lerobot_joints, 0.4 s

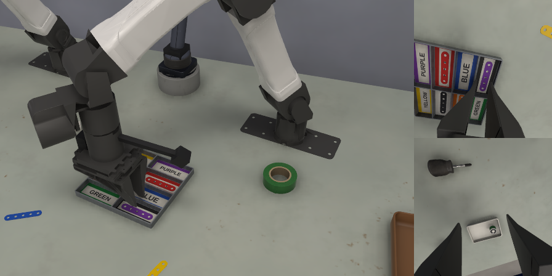R joints -1 27 70 85 87 0, 399 -295 127, -4 5 -100, 2 100 5, 75. L joints 34 25 94 61 90 -55, 369 134 37, 0 0 -100, 100 1 0, 21. Camera 770 496 627, -66 -36 -66, -47 88 -2
{"right_j1.pos": -0.8, "right_j2.pos": 27.3, "right_j3.pos": 69.7, "right_j4.pos": 85.1, "right_j5.pos": 87.0, "right_j6.pos": 0.2, "right_grip.pos": 100, "left_j1.pos": 34.3, "left_j2.pos": 24.5, "left_j3.pos": 94.0, "left_j4.pos": 61.5, "left_j5.pos": 90.2, "left_j6.pos": -55.4, "left_grip.pos": 27}

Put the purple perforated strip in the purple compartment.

{"right_j1.pos": -0.8, "right_j2.pos": 27.3, "right_j3.pos": 69.7, "right_j4.pos": 85.1, "right_j5.pos": 87.0, "right_j6.pos": 0.2, "right_grip.pos": 100, "left_j1.pos": 33.8, "left_j2.pos": 26.0, "left_j3.pos": 93.1, "left_j4.pos": 61.0, "left_j5.pos": 90.3, "left_j6.pos": -56.3, "left_grip.pos": 27}
